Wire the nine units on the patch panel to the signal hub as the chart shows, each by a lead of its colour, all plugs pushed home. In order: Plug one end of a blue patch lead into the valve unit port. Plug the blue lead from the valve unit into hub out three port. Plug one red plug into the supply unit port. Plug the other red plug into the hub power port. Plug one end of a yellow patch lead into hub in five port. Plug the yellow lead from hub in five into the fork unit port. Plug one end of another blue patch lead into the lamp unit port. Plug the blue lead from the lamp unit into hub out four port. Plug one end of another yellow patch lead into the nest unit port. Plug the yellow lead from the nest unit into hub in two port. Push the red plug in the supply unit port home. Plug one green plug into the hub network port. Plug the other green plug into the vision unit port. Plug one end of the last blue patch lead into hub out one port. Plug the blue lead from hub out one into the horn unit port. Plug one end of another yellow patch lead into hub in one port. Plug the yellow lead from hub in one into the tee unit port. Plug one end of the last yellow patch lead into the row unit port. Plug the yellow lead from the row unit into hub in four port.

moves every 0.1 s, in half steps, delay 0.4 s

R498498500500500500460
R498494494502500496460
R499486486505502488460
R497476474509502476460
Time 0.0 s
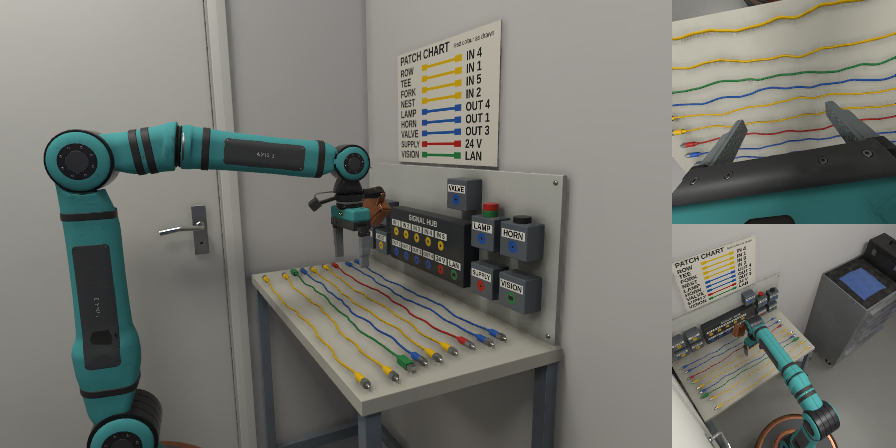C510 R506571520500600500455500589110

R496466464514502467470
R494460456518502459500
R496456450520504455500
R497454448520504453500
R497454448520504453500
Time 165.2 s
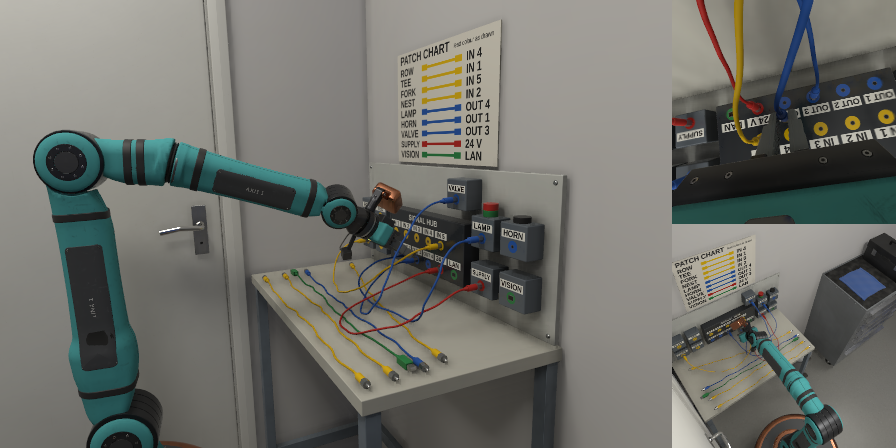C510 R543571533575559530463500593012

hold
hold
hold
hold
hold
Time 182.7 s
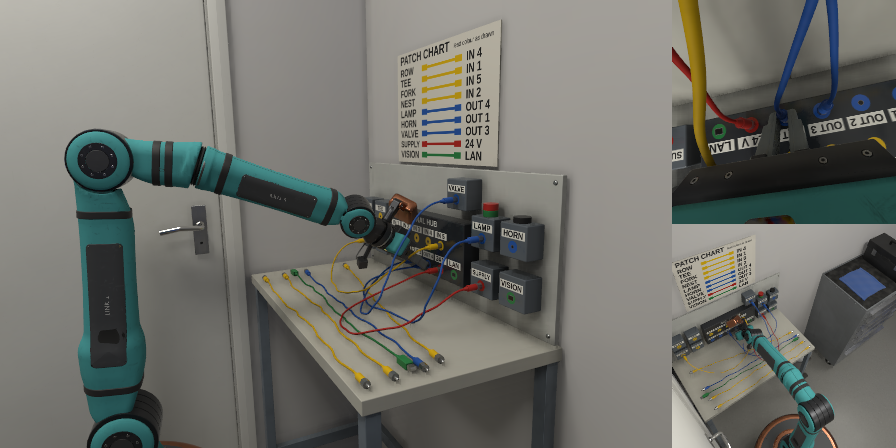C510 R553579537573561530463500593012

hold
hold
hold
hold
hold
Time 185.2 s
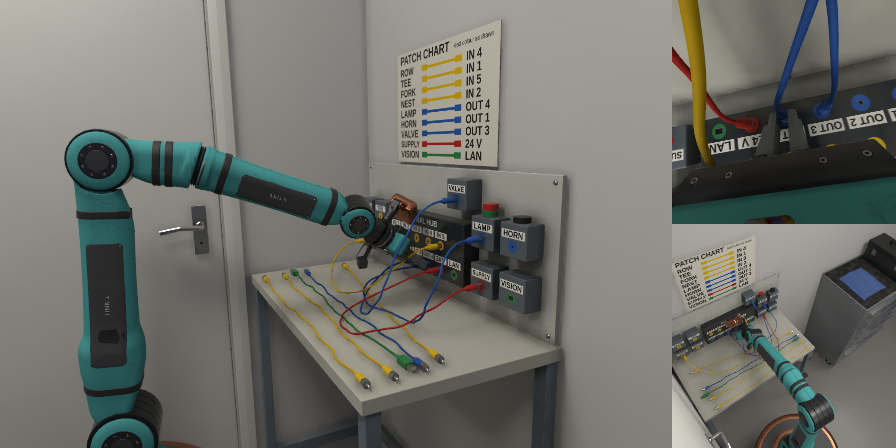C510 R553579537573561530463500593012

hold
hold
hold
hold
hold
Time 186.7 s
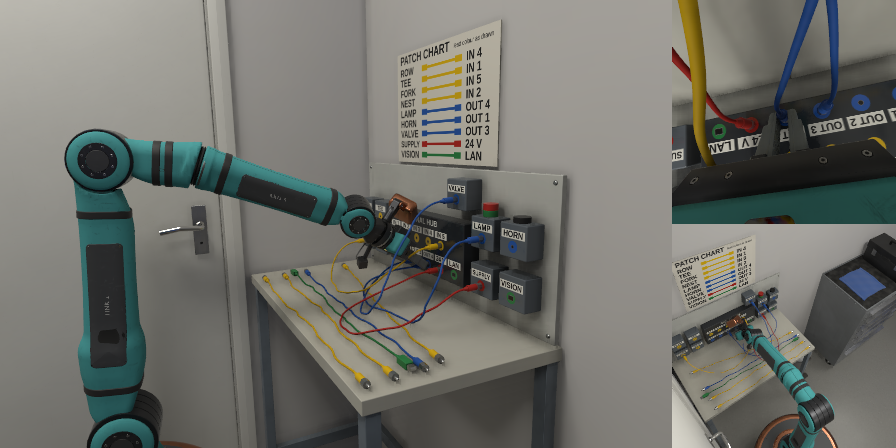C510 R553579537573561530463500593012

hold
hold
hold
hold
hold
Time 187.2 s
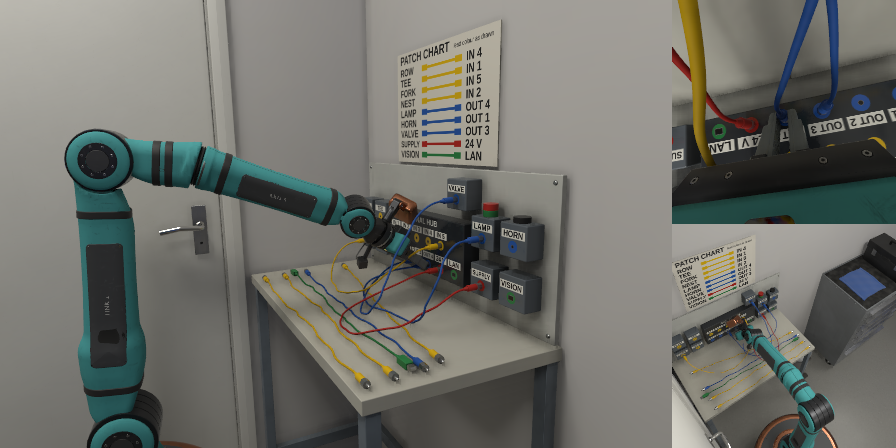C510 R553579537573561530463500593012

hold
hold
hold
hold
hold
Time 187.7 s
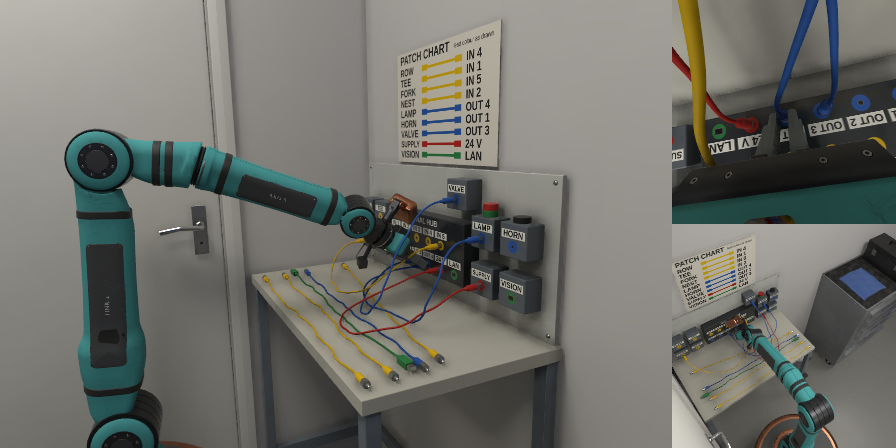C510 R553579537573561530463500593012

hold
hold
hold
hold
hold
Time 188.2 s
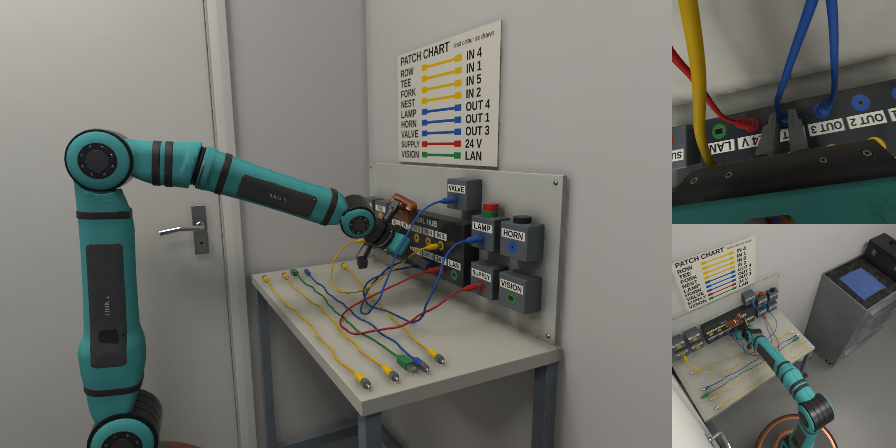C510 R553579537573561530463500593012

hold
hold
hold
hold
hold
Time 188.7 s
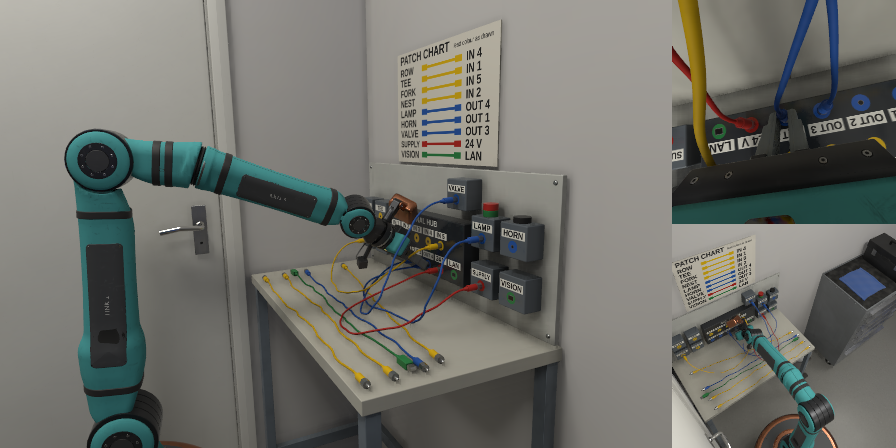C510 R553579537573561530463500593012

hold
hold
hold
hold
hold
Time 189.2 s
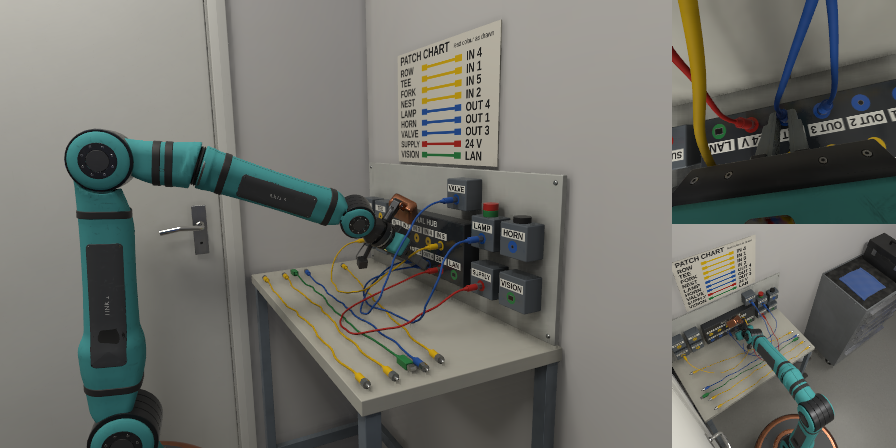C510 R553579537573561530463500593012

hold
hold
hold
hold
hold
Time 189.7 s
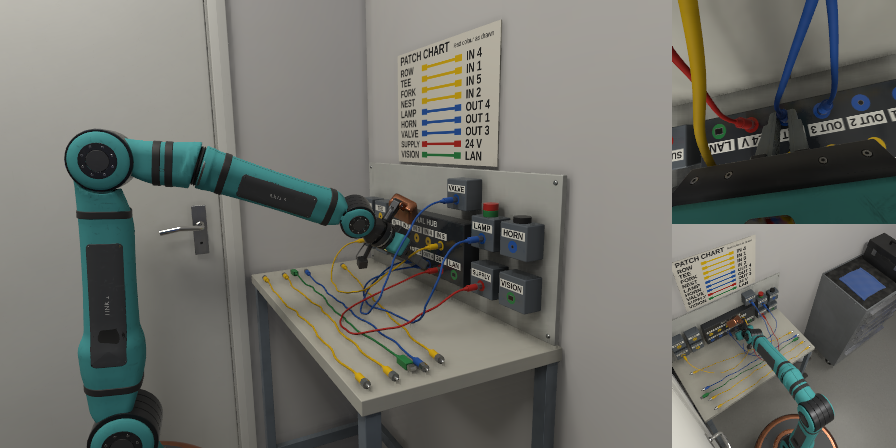C510 R553579537573561530463500593012

hold
hold
hold
hold
hold
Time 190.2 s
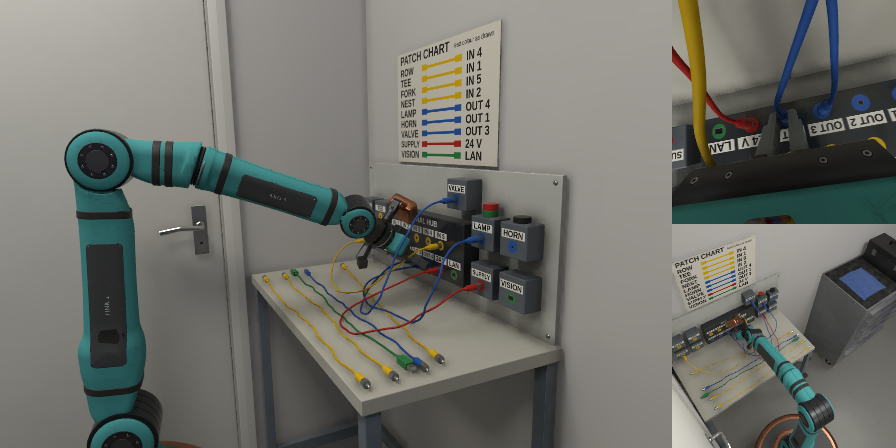C510 R553579537573561530463500593012

hold
R494498498500500500515
R494498498500500500510
R496498498
hold
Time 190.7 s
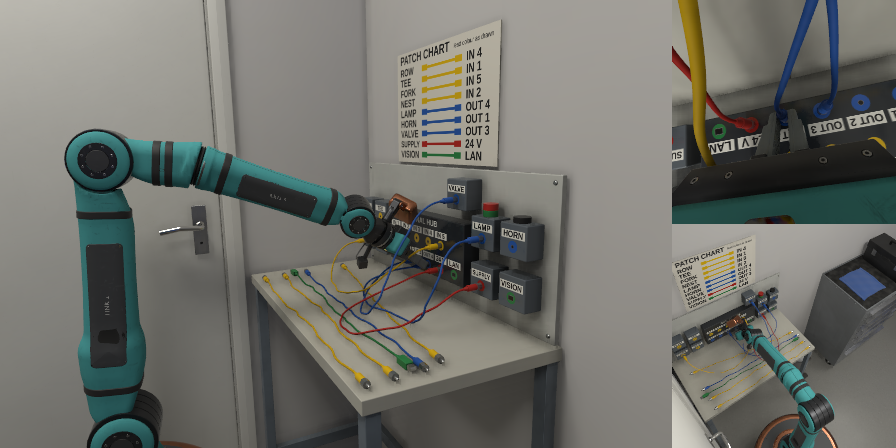C510 R553579537573561530463500593012

R488488495
R467472488
R449444481500496500500
R439414479500490500500
R449384483500480500500
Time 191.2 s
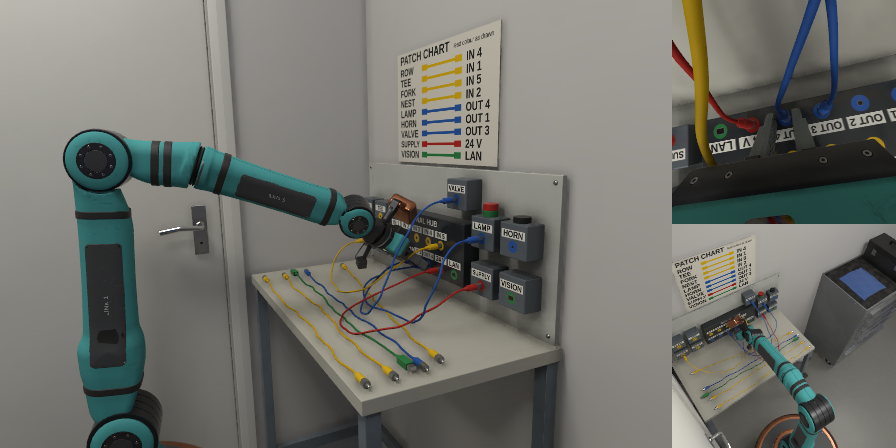C510 R552579537573561530463500593022

R464362490500472500500
R480348499502464500500
R488340505502458498500
R485342523502454498500
R476350545502450498500
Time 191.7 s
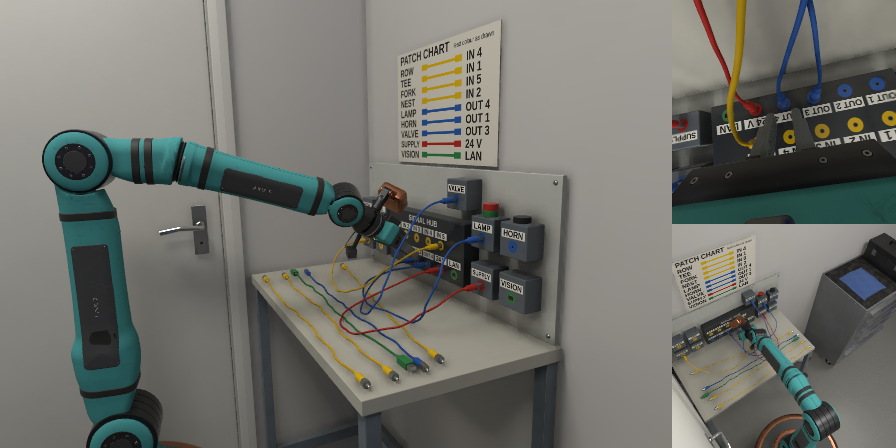C510 R544567534572561533458500591022

R462370572502446498485
R451396596502444500500
R440426615502444500500
R433450631504446500500
R429474643504448500500
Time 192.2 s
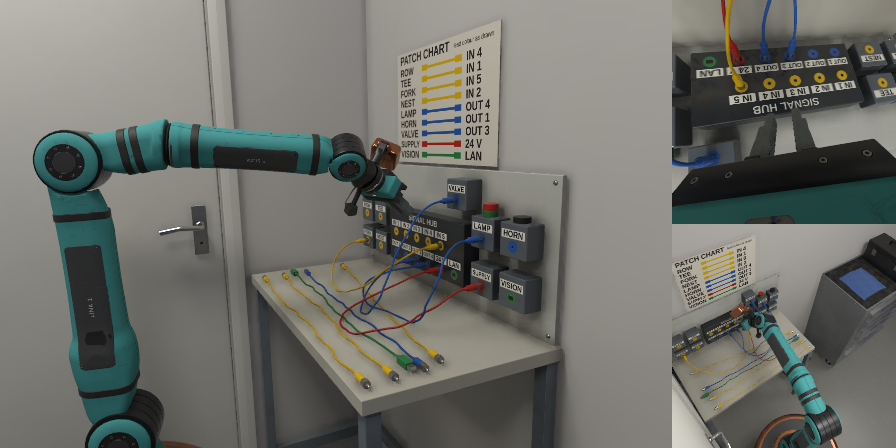C510 R541539537560561552435500576022

R425492648504448500500
R425512648504448500500
R425532644502448500500
R429558635502446500500
R436582623502444500500
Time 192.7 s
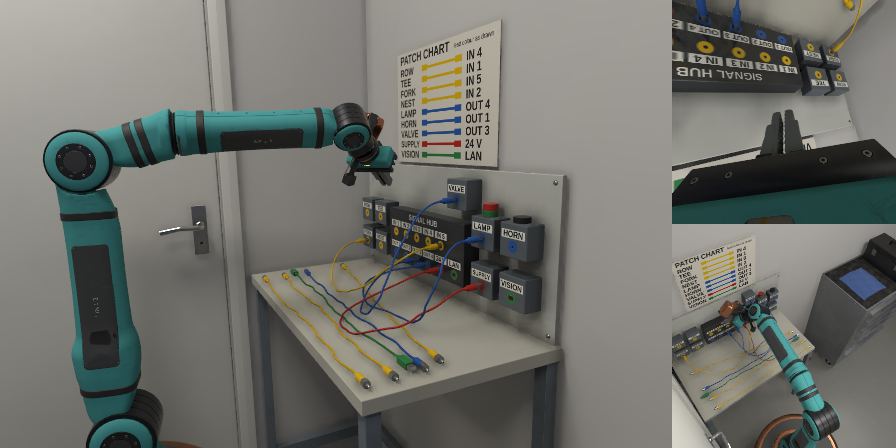C510 R530527559539560570413499550005

R445606605504444500500
R452624586504446500500
R461640566504448500500
R467650550502452500500
R474656539502454502500
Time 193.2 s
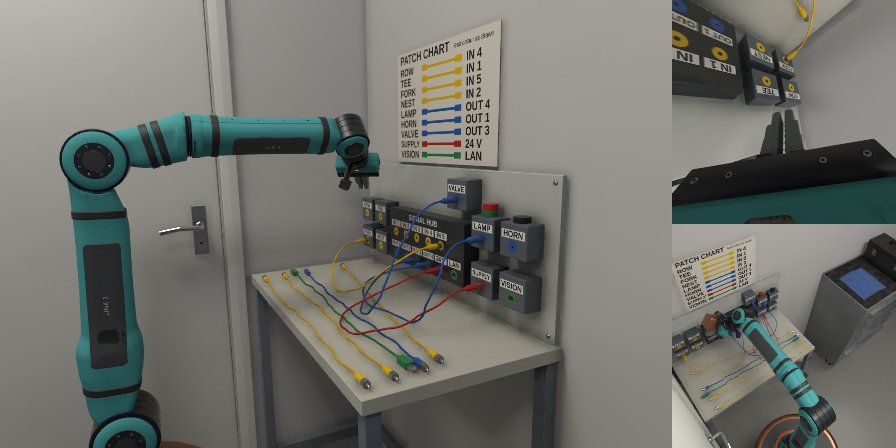C510 R517535584514559579402499518005

R479658529502456502500
R481650523500458502500
R483634519500462500500
R487608515500468500500
R489578511500476500500
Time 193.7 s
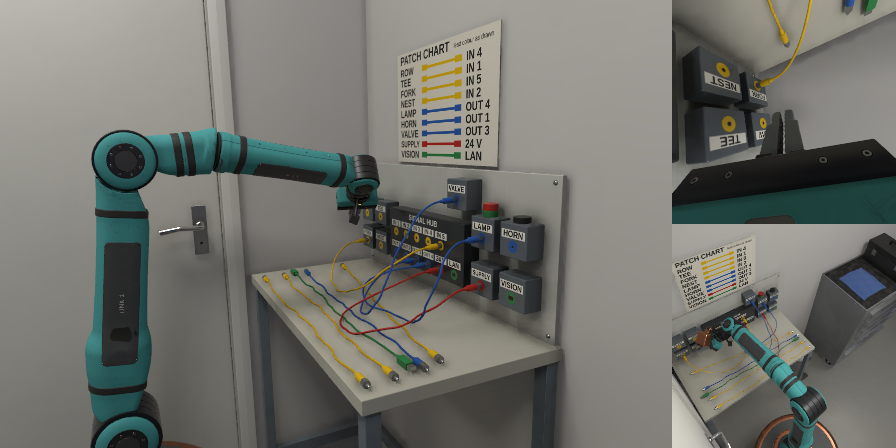C510 R510561596488558581401500486005

R494550508
R494530504500490500500
R496518502
hold
hold
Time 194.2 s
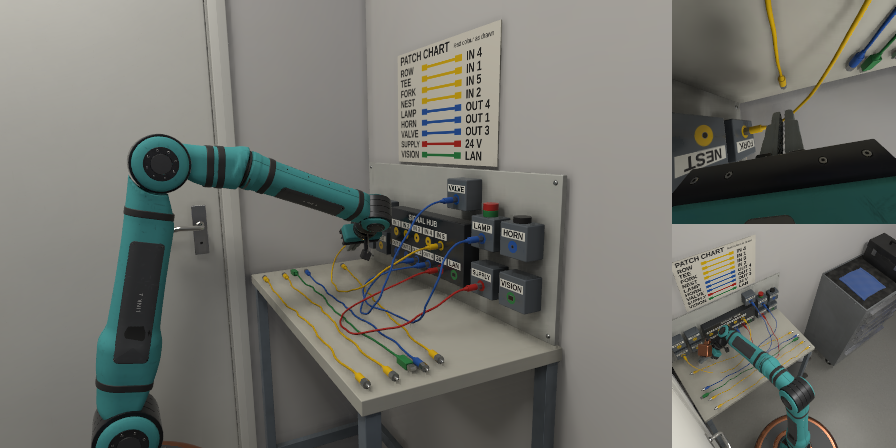C510 R508584599471557576407500465005

hold
hold
R494508510
R489518521500498500500
R484528531
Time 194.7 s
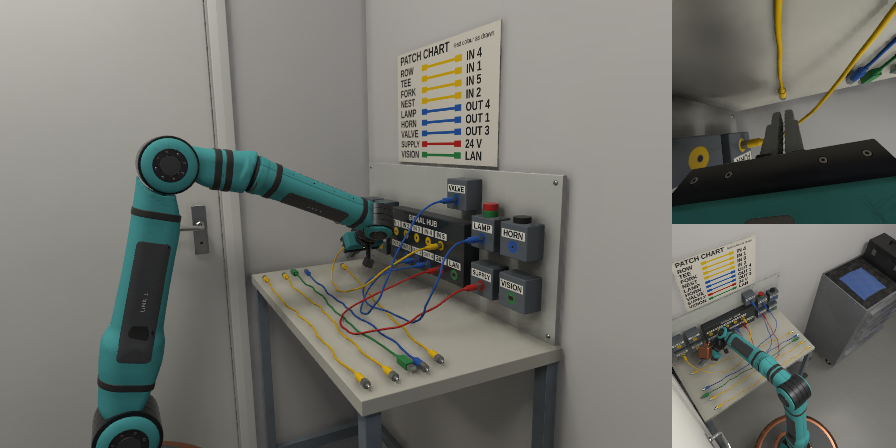C510 R508587600468557576408500462005

R484530533498496500500
R485526529
R487518523498496500520
hold
R496504506
hold
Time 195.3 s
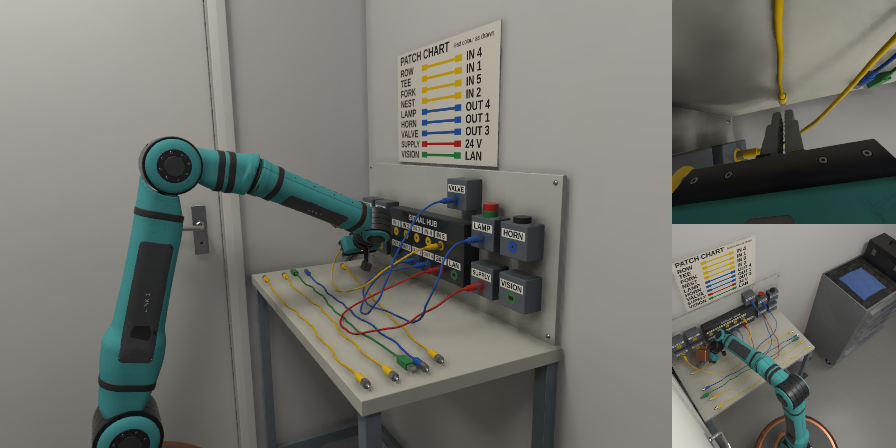C510 R505591604467558575408499460005

R498500502
R496506510
R491512516
R491520518
R491522512
R496520506
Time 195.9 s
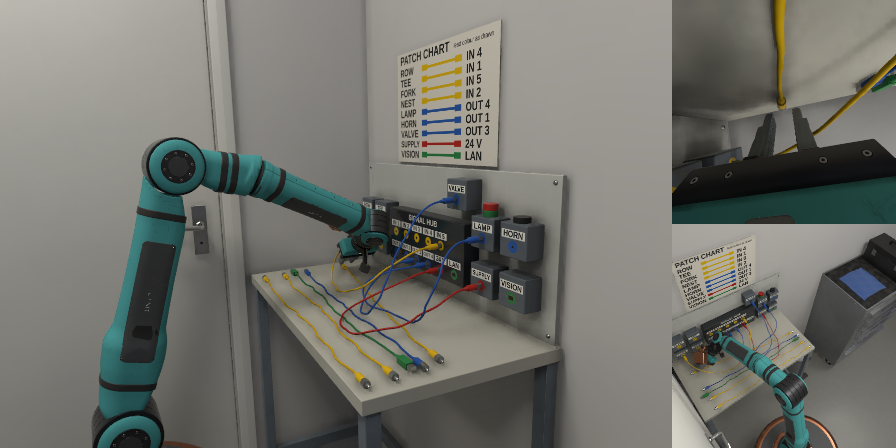C510 R504593606466558574409499459025

R498516502
R498510500
hold
hold
hold
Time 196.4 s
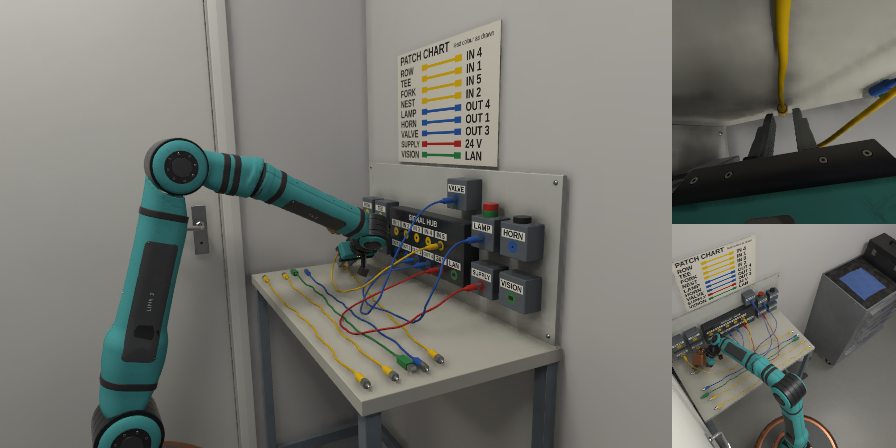C510 R503597609466558574409499459025

R498498498500500498475
hold
hold
hold
R500496500
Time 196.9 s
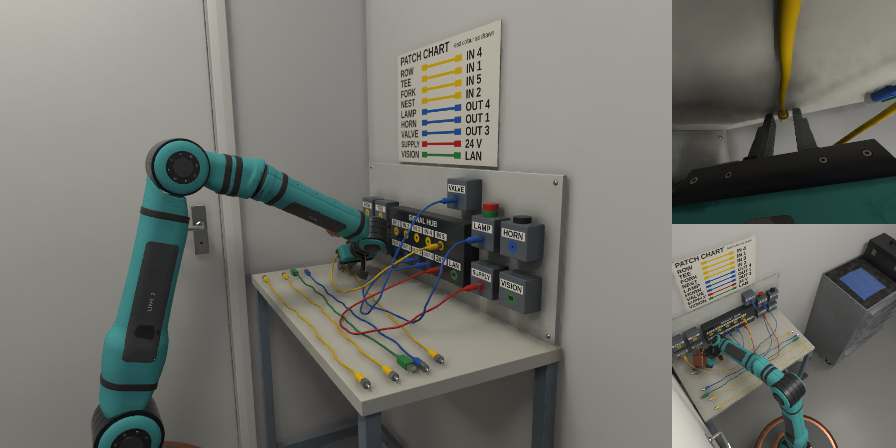C510 R503598609466558574409499459022

hold
hold
hold
hold
hold
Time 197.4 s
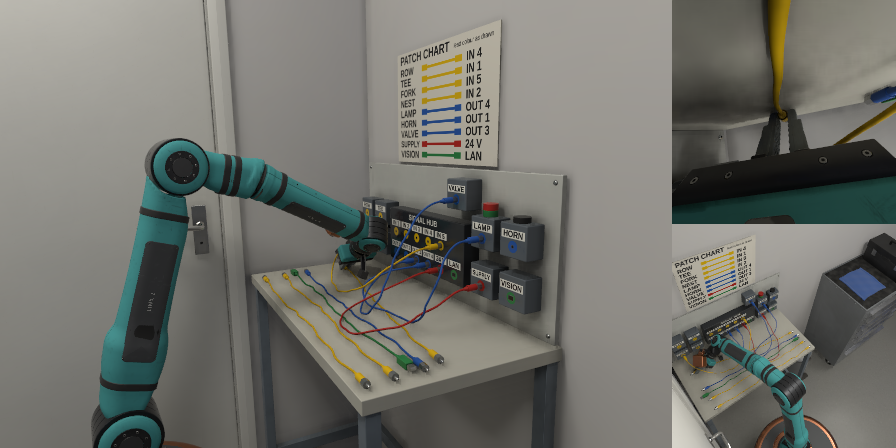C510 R503598609467559574409500459012

hold
hold
hold
hold
hold
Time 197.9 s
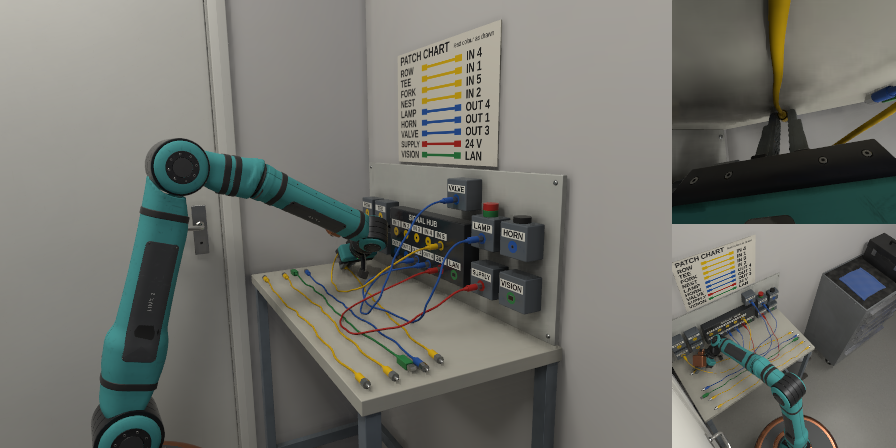C510 R503598609467558574409500459012

hold
hold
hold
hold
hold
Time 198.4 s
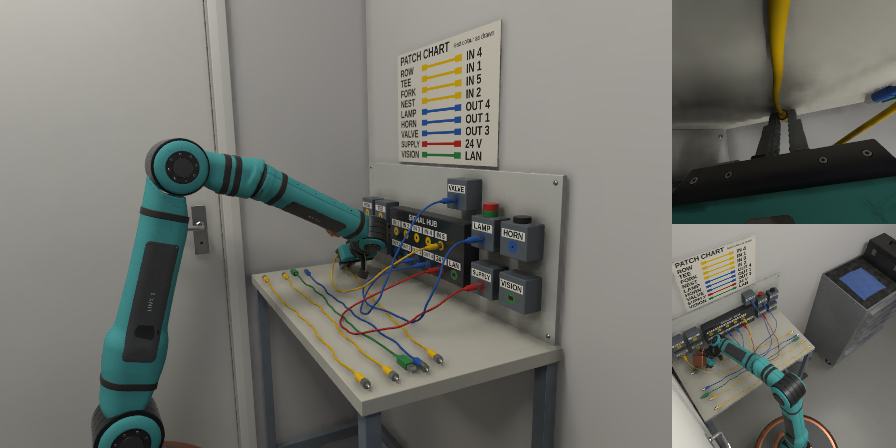C510 R503598609467558574409500459012

hold
hold
hold
hold
hold
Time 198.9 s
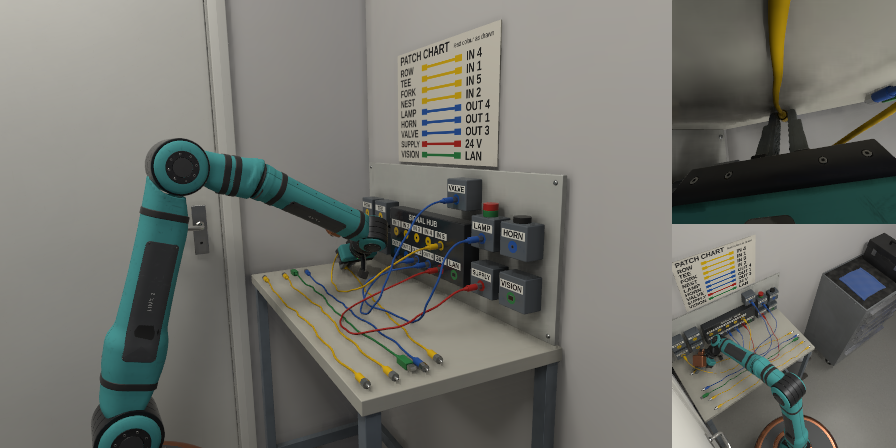C510 R503598609467558574409500459012

hold
hold
hold
hold
hold
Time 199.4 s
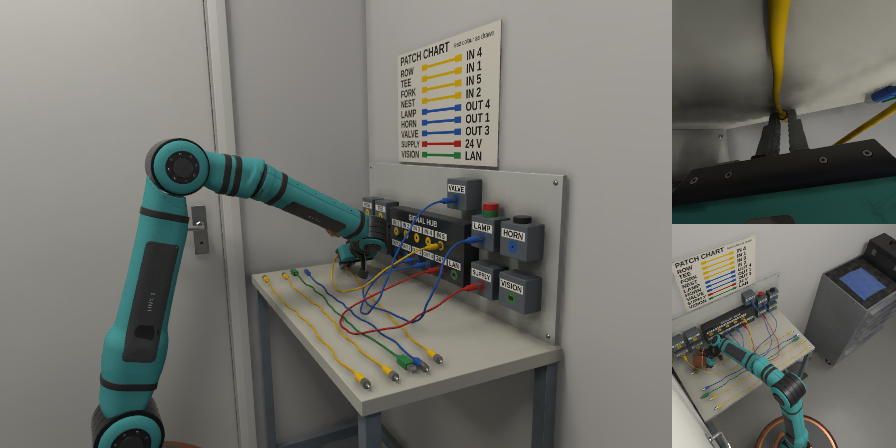C510 R503598609467558574409500459012

hold
hold
hold
hold
hold
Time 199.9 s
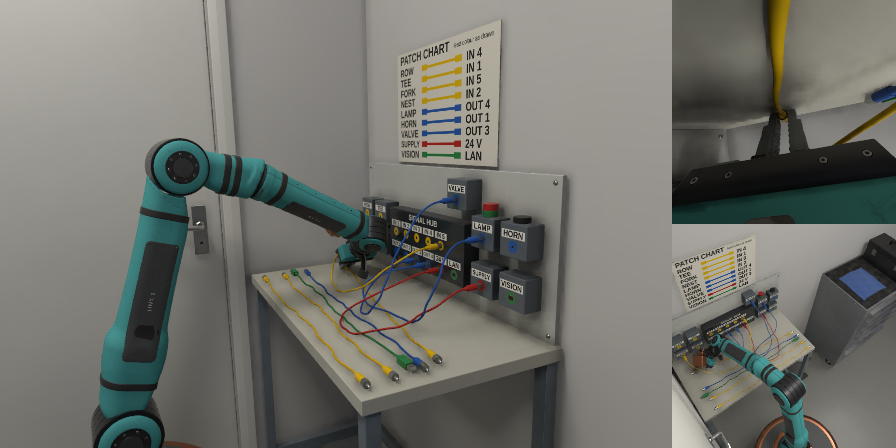C510 R503598609467558574409500459012

hold
hold
hold
hold
hold
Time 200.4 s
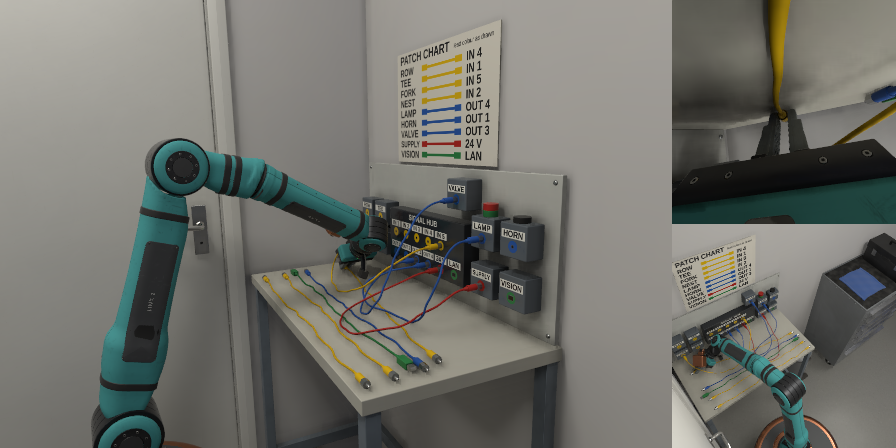C510 R503598609467558574409500459012

hold
hold
R505482484502506502500
R511464471504514502500
R523440445504526502500
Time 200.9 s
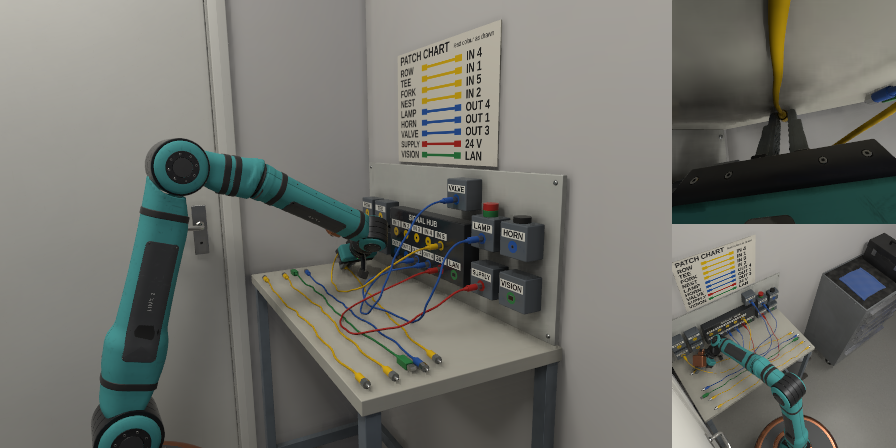C510 R503598609467558574409500459012

R529426431502538500500
R531430433500548500500
R525438447500554498500
R518450465500556498500
R513458475500556498500
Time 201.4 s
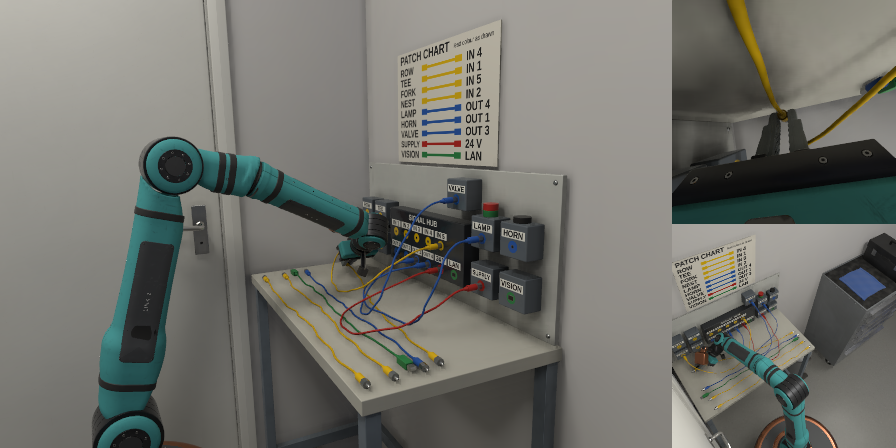C510 R506592603474557578405499469012

R511460483500556500500
R509464484500556500500
R509464488500556500500
R509468488500556498500
R508468490500556498500
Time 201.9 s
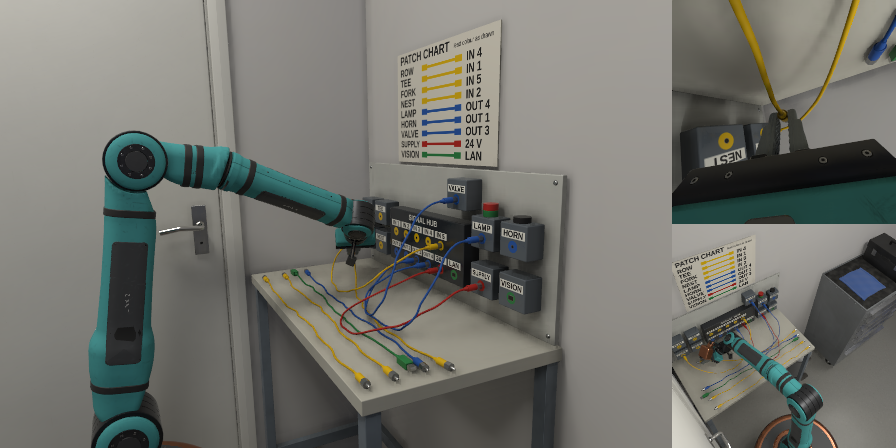C510 R510582596502557582400499503012

R508472492498556498500
R510476493498556500500
R510478495498556500500
R510482495498554500500
R510482496498552500500
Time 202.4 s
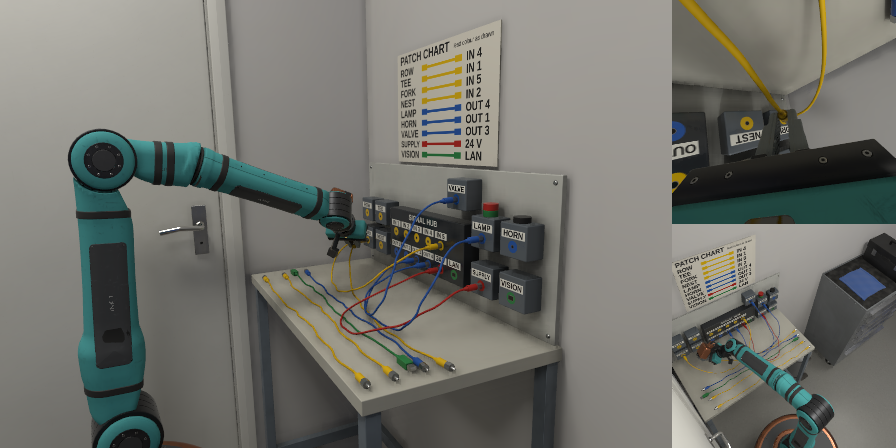C510 R512577594530558576407499537012

R510484496500548500500
R510486496500544500500
R508488498500540500500
R508488498500538500500
R508488498500538500500
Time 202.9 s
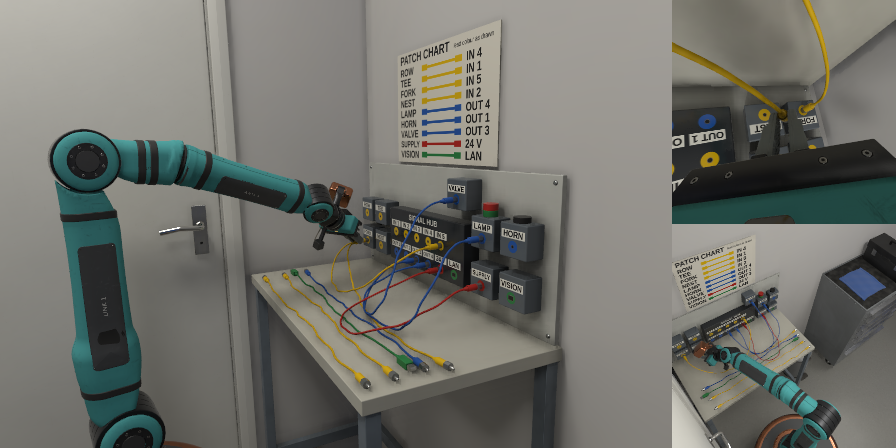C510 R515574593553559560425499567012

R510490496500538500500
R510490496500538500500
R510490496500538500500
R508490496500532498500
R506490496500524498500
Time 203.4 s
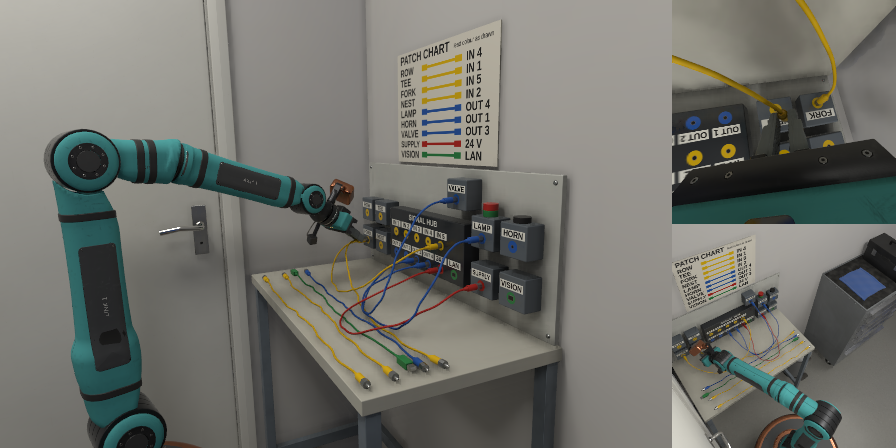C510 R516572593566560545444499583012

R502492496500516498500
R500494498500510500500
hold
hold
hold
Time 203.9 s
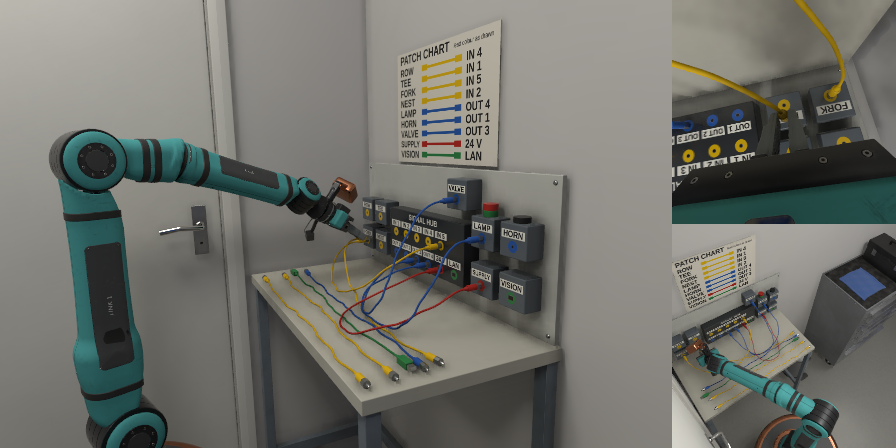C510 R518571592574560532461499592012

hold
hold
hold
hold
hold
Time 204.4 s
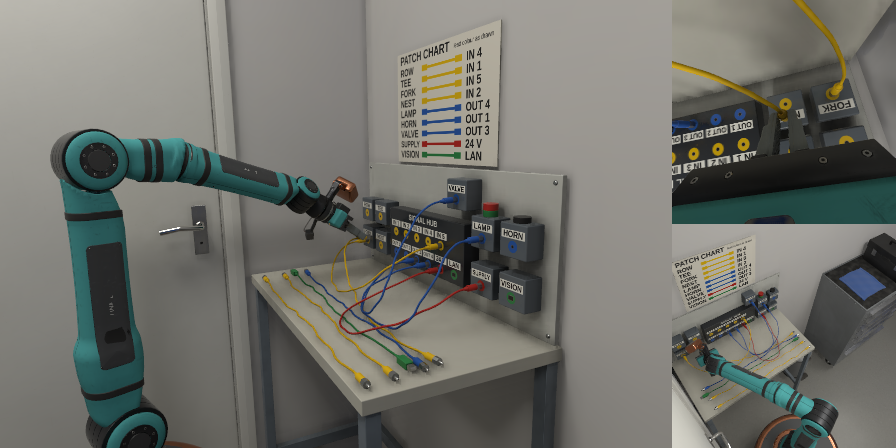C510 R518571592574560530463499593012

hold
R508516500498500500500
R518534505498500502500
R528546509
R529544511
R530530509
R526516507
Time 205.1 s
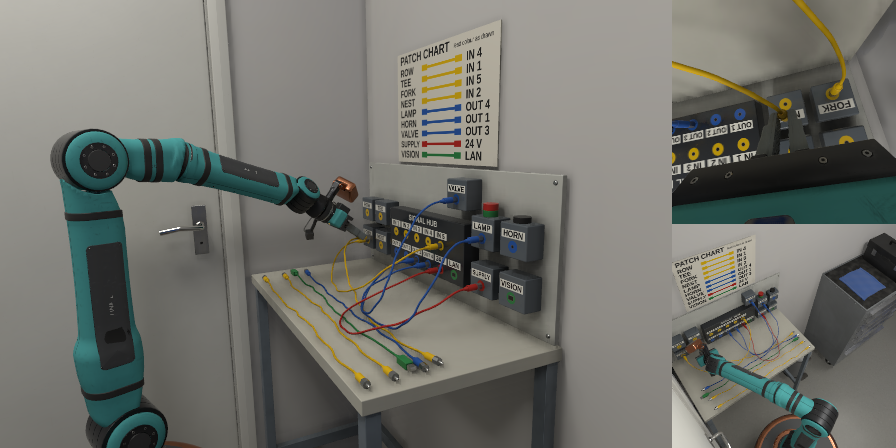C510 R518572592574560530463500593012

R524506507
R522500507
R520496507
R520498505
R522498505
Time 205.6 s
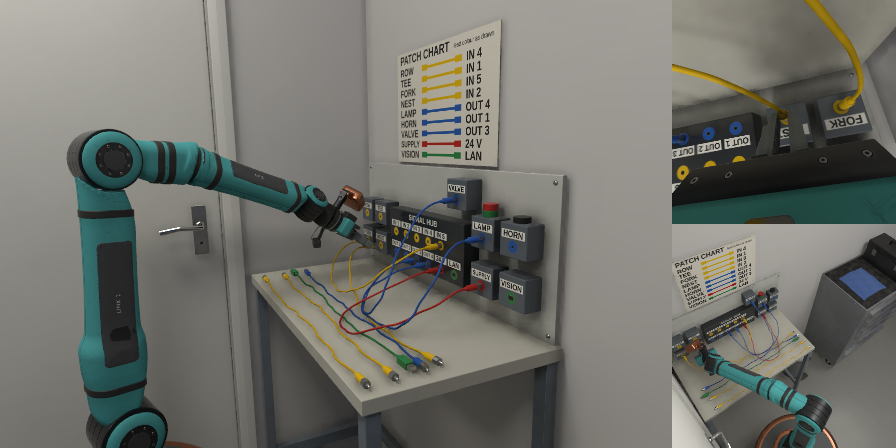C510 R524579595574561529463500593012

R522498507
hold
hold
R514498503500500498500
hold
